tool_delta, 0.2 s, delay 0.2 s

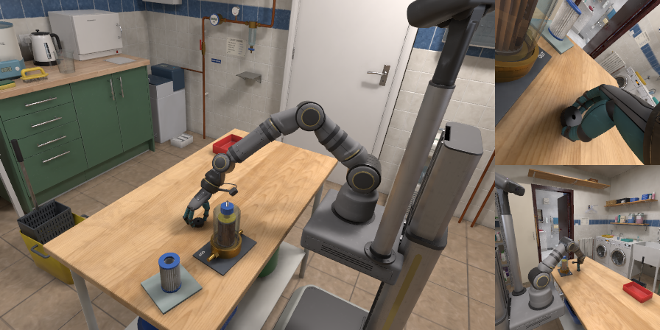R -124 722 841, 0 100 0, -81 0 -59, 35, tips 12 15 105, 18 63 105, 3 62 105. Base. Camera 1558, 3 50 86, 100 -6 0

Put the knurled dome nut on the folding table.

R501500480500500510519t500489500i500512500m500512500 B500500500
